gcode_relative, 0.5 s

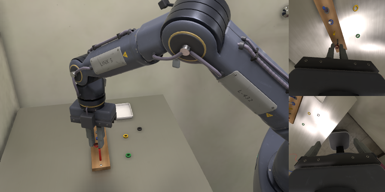R 445 21 1089, 0 0 -100, 0 -100 0, 110. L 558 314 910, 0 0 -100, -94 -34 0, 16. Camera 106 750 1411, 48 -72 -50, -83 -56 0

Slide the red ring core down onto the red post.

T2 G91 G1 X-14.4 Y7.6 Z11.2 A-0.1 B0.0 C10.8 S8.8
